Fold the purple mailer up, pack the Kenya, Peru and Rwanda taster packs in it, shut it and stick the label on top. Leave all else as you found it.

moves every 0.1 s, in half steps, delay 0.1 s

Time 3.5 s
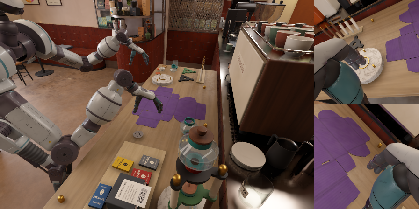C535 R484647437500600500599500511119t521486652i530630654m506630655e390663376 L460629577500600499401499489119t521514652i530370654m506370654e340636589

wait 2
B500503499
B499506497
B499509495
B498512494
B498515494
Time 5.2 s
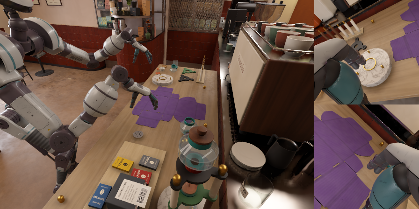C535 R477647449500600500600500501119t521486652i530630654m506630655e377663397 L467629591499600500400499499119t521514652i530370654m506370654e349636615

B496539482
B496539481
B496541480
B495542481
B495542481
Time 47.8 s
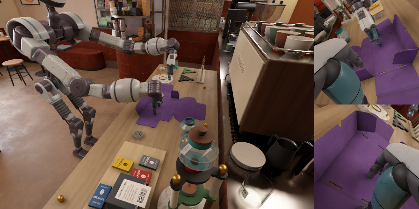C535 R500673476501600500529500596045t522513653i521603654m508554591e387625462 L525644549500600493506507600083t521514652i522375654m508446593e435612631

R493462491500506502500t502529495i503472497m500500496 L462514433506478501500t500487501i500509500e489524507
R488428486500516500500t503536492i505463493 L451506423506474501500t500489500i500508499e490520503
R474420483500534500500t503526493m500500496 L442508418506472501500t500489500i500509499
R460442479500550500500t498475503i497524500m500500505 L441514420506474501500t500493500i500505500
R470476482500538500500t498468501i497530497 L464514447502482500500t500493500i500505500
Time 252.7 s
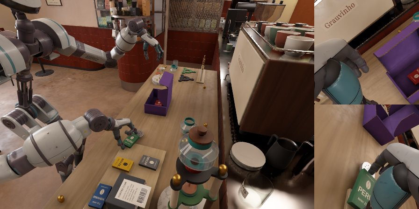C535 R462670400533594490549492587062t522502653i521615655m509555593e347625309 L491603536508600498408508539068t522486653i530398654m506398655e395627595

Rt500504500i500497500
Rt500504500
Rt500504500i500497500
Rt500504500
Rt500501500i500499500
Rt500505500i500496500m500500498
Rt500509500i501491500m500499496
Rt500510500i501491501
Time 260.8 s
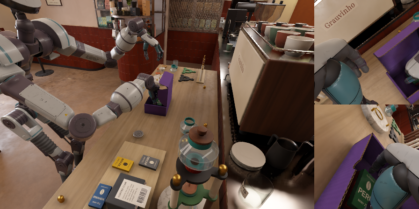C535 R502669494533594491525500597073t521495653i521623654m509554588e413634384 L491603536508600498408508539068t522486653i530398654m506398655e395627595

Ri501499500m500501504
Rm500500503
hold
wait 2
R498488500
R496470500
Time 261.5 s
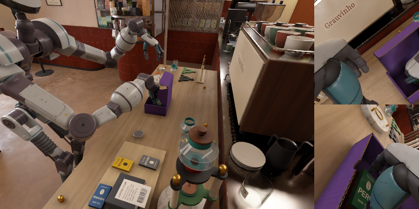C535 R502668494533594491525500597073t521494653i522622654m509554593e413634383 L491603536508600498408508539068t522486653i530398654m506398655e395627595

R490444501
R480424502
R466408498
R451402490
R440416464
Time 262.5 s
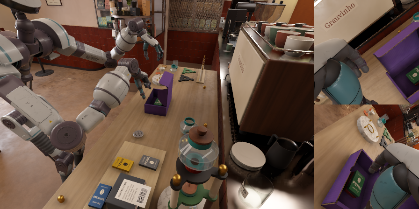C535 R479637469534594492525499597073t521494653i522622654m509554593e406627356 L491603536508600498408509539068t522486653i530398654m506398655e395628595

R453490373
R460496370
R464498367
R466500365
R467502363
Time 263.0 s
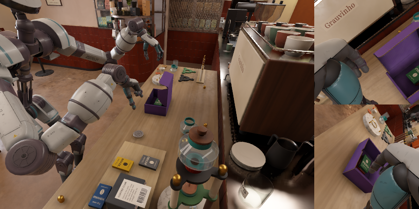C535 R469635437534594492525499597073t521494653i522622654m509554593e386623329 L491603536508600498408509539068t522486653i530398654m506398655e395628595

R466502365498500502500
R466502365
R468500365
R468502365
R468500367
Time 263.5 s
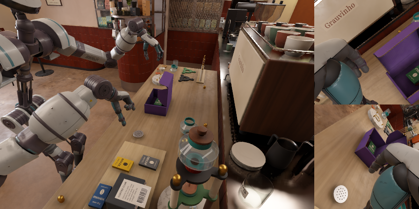C535 R461635403534594492525500597073t521494653i522622654m509554593e360613308 L491603536508600498408509539068t522486653i530398654m506398655e395628595

R468500369
R468500367e398428447
R468500367e399422453
R468500367e402416460
R466500369500498502500
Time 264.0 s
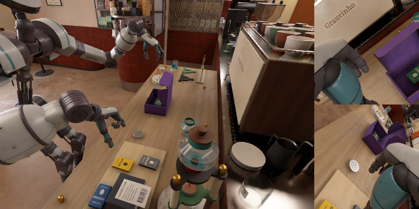C535 R453635369534594492525500597073t521494653i522622654m509554593e334595294 L491603536508600498408509539068t522486653i530398654m506398655e395627595

R466500369
R468500369
R468502371
R471512379
R473528392
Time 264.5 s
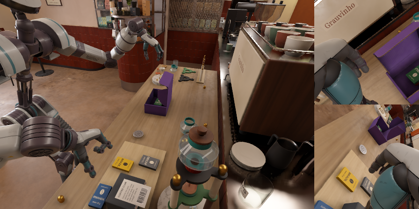C535 R444636334533594492524499597073t521494653i522622654m509554593e315574290 L491603536508600498408509539068t522486653i530398654m506398655e395627595

R483546423
R492556463
R499548494
R500524502
hold
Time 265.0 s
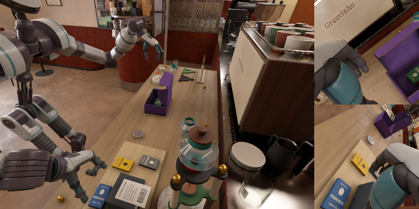C535 R442646326533594492524499597073t521494653i522622654m509554593e313572290 L492603536508600498408508539068t522486653i530398654m506398655e395627595

hold
hold
R500520500
R500540498
R499560496
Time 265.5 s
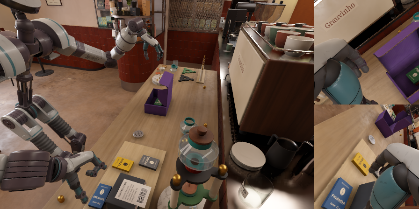C535 R442650326533594492524500597073t521494653i522622654m509554593e314574290 L491603536508600498408508539068t522486653i530398654m506398655e395627595

R497562494
R496564498
R496560498
R498550500
R500542500
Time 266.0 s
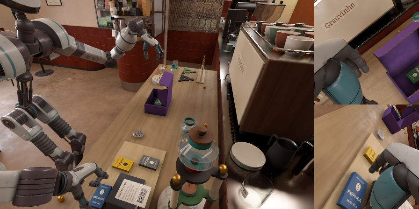C535 R441665325533594492524500597073t521494653i522622654m509554593e315580290 L491603536508600498408508539068t522486653i530398654m506398655e395627595

R502536500
R500532498
R498520500
hold
hold
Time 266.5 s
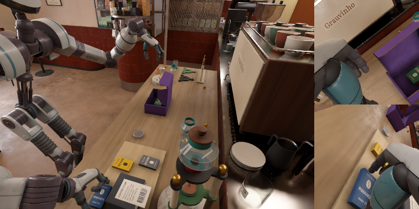C535 R441671325533594492525500597073t521494653i522622654m509554593e316583291 L491603536508600498408508539068t522486653i530398654m506398655e395627595

R500500500
hold
Rt501503500i500496500
Rt501505500i500494500
hold
Rt500505500i500494500
Rt500505500i500494500
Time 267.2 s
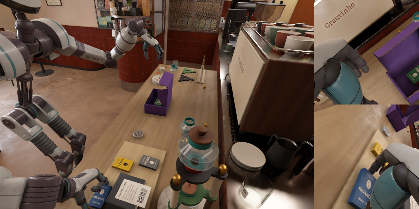C535 R441671325533594492525500597064t522500653i522615654m509554593e316583291 L491603536508600498408508539068t522486653i530398654m506398655e395627595

Rt500505500i500494500
Rt500505500i500494500
Rt500505500i500494500
Rt500502500i500497500
Rt500505501i500494501m500500498
Rt500509501i500491501m500499496
Ri501490501
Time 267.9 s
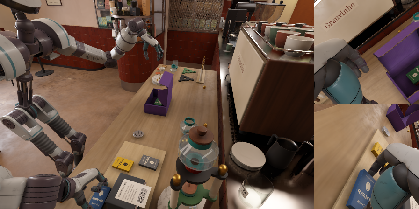C535 R441671325533594492525500597057t522504653i522609655m509554592e316583291 L491603536508600498408508539068t522486653i530398654m506398655e395627595

Rt500510500m500500496
Ri501491500m500500496
Rm500500496
Rt500509500m500500496
hold
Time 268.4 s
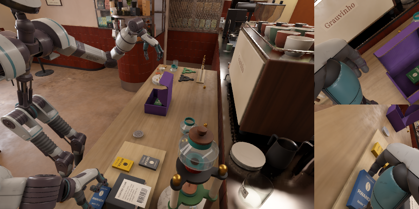C535 R441671325533594492525500597055t522505653i522608655m509553585e316583291 L491603536508600498408508539068t522486653i530398654m506398655e395627595

Rm500500496
hold
Rm500500497
Rm500501498
hold
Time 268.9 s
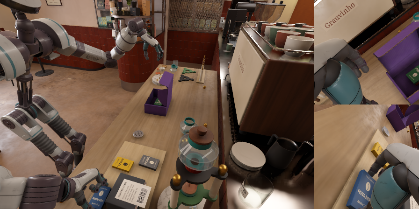C535 R441671325533594492525500597055t521505653i522608655m509554580e316583291 L491603536508600498408508539068t522486653i530398654m506398655e395627595

R500492500
R500478500m500502499
R500460500
R500448500
R500436500
R500426500
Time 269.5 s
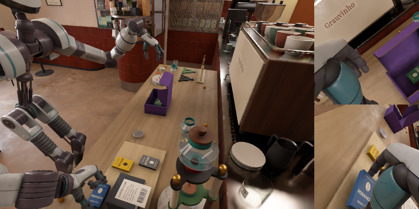C535 R441663325533594492525500597057t521505653i522608655m509556579e314578290 L491603536508600498408508539068t522486653i530398654m506398655e395627595

R500428500
R500440500
R500462500500500500500
hold
hold
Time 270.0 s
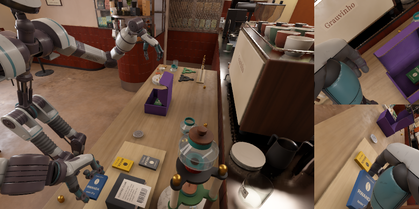C535 R441648325533594491525500597057t521505653i522608655m509556579e313572290 L491603536508600498408508539068t522486653i530398654m506398655e395627595

hold
R500476500
R501450506
R510434533
R518440567
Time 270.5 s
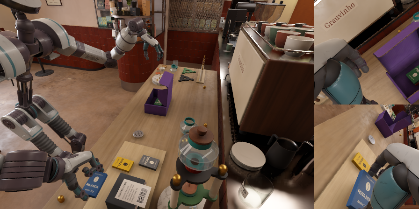C535 R442642326533594492525500597057t521505653i522608655m509556579e312570290 L491603536508600498408508539068t522486653i530398654m506398655e395627595

R528460598e536554502
R534482617e550568504
R537498627e565584510
R534502629
R535498627
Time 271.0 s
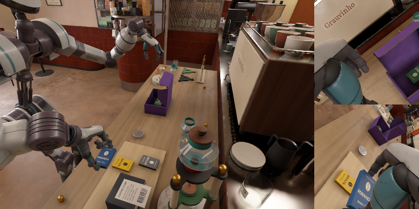C535 R449635353533594491525500597057t521505653i522608655m509556579e326588292 L491604536508600498408508539068t522486653i530398654m506398655e395627595

R535500627
R534500629
R536500629
R535500627
R535500627502500498500e600556553
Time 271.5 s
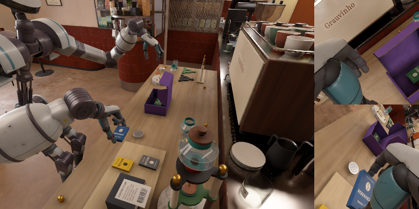C535 R458635386533594491525501597057t521505653i522608655m509556579e351608302 L491603536508600498408508539068t522486653i530398654m506398655e395627595

R534500629e602550559
R534500629
R534500629
R535500627
R535500627
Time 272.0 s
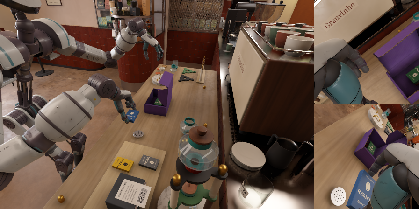C535 R467635422533594492525500597057t521505653i522608655m509556579e377620320 L491603536508600498408508539068t522486653i530398654m506398655e395627595

R535500627
R535500627
R537502627
R539506622
R542510616
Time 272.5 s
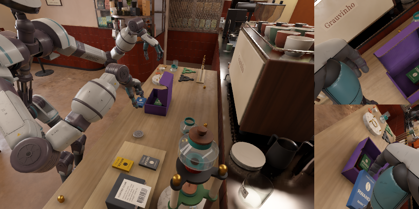C535 R475636451533594491525500597057t521505653i522608655m509556579e399626345 L491603536508600498408508539068t522486653i530398654m506398655e395627595

R543514610
R546518604
R548520601
R550524599
R551528591
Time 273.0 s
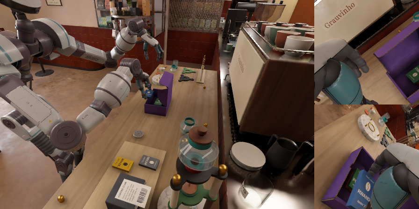C535 R486640479533594491524501597057t521505653i522608655m509556579e413627369 L491603536508600498408508539068t522486653i530398654m506398655e395627595

R553538579
R552552553e514506552
R549564526502502498500e504510533
R540568505
R529564497
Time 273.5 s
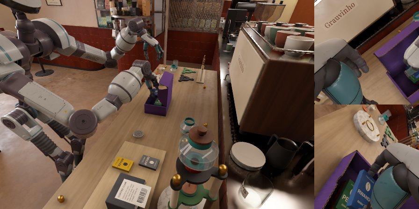C535 R499651494533594491525501597057t521505653i522608655m509556579e417629383 L491603536508600498408508539068t522486653i530398654m506398655e395627595

R517554496
R508544497
R502540496
R502538496
R502524496
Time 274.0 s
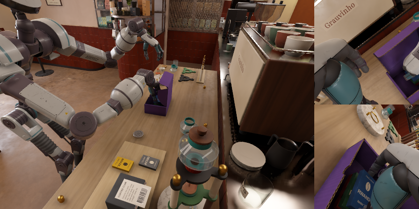C535 R502664494533594492525500597057t521505653i522608655m509556579e414633383 L491603536508600498408508539068t522486653i530398654m506398655e395627595

hold
Rt502509501i500492500
R500504500
hold
Rt501505500i500496500
Rt500501500i501500500
Rt500499500i501501500
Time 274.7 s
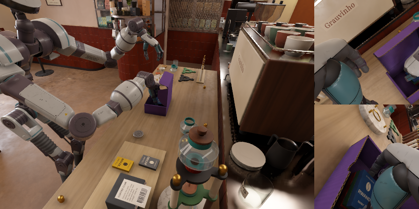C535 R502665494534594492525500597058t521504653i521609655m509556579e414633383 L491603536508600498408508539068t522486653i530398654m506398655e395627595

hold
Rt500499500i500501500
Rt500499500
Rt500495500i499505500m500500501
Rt501494500i500508500m500499506
Ri500507500m500500507
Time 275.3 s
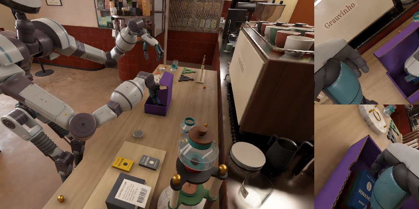C535 R502666494533594492525500597066t521499653i521614655m509556580e414634383 L491603536508600498408508539068t522486653i530398654m506398655e395627595

Rt500499500m500500507
Rt500501500m500500507
Rm500499506
Rm500499505
Rm500499503
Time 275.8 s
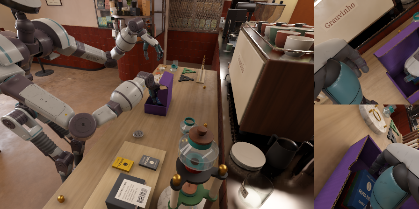C535 R502666494533594492525500597068t521498653i521618655m509555591e414634383 L491603536508600498408508539068t522486653i530398654m506398655e395627595

R498488500
R496466501
R488442501
R476424497
R460418483500500502500
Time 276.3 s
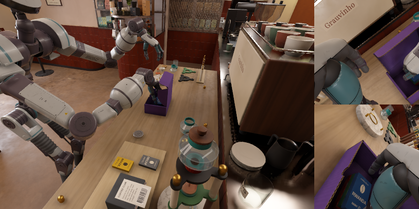C535 R500656493534594492525499597067t521498653i521618655m509554593e415631382 L491603536508600498408508539068t522486653i530398654m506398655e395627595

R446418467500500504500
R445436439501500506500
R454460412503500510500
R465484391502500514500
R470492385502500516500
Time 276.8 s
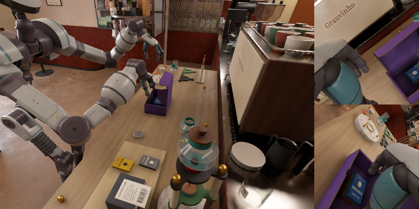C535 R487641474527596493525499597067t521498653i521618655m509554593e411628366 L491603536508600498408509539068t522486653i530398654m506398655e395628595

R470496383504500517500e459490410
R470496383504500517500e454488412
R486500385504500519500
R515504393503500523500
R553516410505500525500 L507502491502498502500
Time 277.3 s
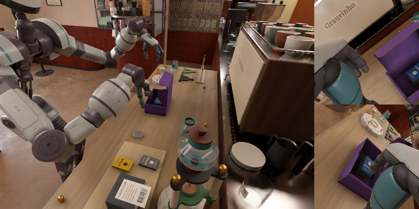C535 R483641449514599497525500597067t521498653i521618655m509554593e401625347 L491603536508600498408509539068t522486653i530398654m506398655e395627595

R589524434505500525500 L521502476501496506500
R609530453505500523500 L540504455503494510500
R616530462505500523500 L552504436503492512500
R615530470505500521500 L558504424504492513500
R608532487504500521500 L558500423504490513500
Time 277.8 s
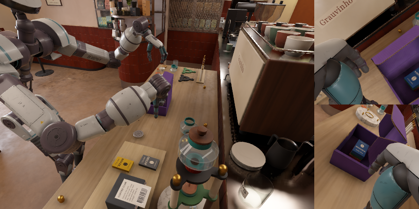C535 R507647436493600502525499597067t521498653i521618655m509554593e412619358 L501604524500600500406500534068t522486653i530398654m506398655e409624585

R593534517504502517500 L558500423504490513500
R568536557503502512500 L558502424504490515500e568456442
R546536586501500510500 L554506424504492515500e561452447
R534532601499500508500 L547508427503492510500
R530532602499500506500 L537516428501496508500
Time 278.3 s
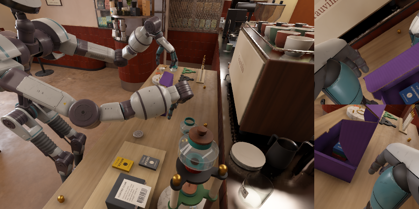C535 R523656451479598506525500597067t521498653i521618655m509554593e427610385 L514605505486599504404486526068t522486653i530398654m506398655e427614569

R528534600501500506500 L529524431501498508500
R522532595501500504500 L522528434503498508500
R510530584500502502500e517472579 L520530438503500508500
R496528566e508488537 L517528442501500506500
R486522547e500504504 L515522445501500506500
